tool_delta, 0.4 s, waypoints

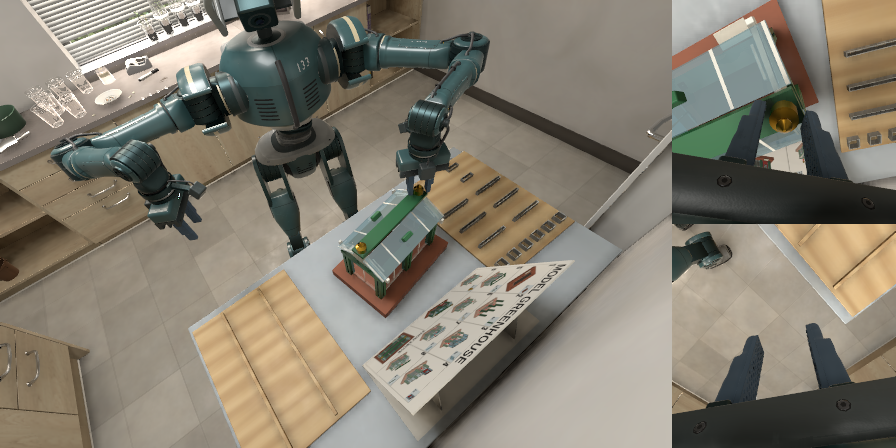R -412 548 416, 0 100 0, 9 0 -100, 40. L 131 607 525, 1 100 0, 99 -1 13, 34. Base. Camera 1641, -11 81 58, 99 13 0

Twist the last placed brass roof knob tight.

R500500500500500500500 L500500500500501393500 B500500500
